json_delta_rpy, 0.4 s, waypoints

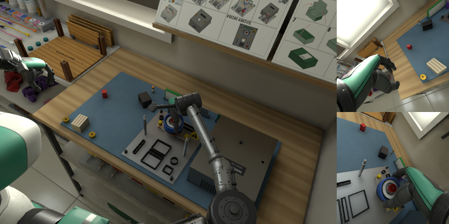R 598 -220 93, -2 -1 -100, 87 49 -2, 70, tips 15 -1 125, 24 85 126, 6 84 125, -10 42 56, -22 41 51. L 518 268 170, 0 -1 -100, -99 16 0, 34, tips 15 -22 124, 24 -71 125, 6 -72 126, -10 -40 66, -22 -39 59. Base. Camera 20 -381 811, 63 20 -75, 34 -94 4

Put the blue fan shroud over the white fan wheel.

{"right": {"position": {"x": 0.5, "y": 0.8, "z": -5.4}, "rotation": {"roll": 0.1, "pitch": 0.0, "yaw": 0.0}, "grip": 0.57, "thumb": {"thumb_x": 0.3, "thumb_y": 10.5, "thumb_z": 1.0}, "index": {"index_x": -0.5, "index_y": -5.1, "index_z": -0.1}, "middle": {"middle_x": 0.2, "middle_y": -4.2, "middle_z": -0.5}, "ring": {"ring_x": 0.3, "ring_y": -0.1, "ring_z": 0.4}, "little": {"little_x": 0.7, "little_y": -0.7, "little_z": 0.6}}, "left": {"position": {"x": 0.2, "y": 0.0, "z": -0.3}, "thumb": {"thumb_x": 0.3, "thumb_y": 0.4, "thumb_z": 0.4}, "index": {"index_x": 0.0, "index_y": -0.1, "index_z": 0.0}, "middle": {"middle_x": 0.0, "middle_y": -0.1, "middle_z": 0.0}, "ring": {"ring_x": -0.1, "ring_y": 0.0, "ring_z": -0.7}, "little": {"little_x": 0.2, "little_y": 0.0, "little_z": 0.1}}}
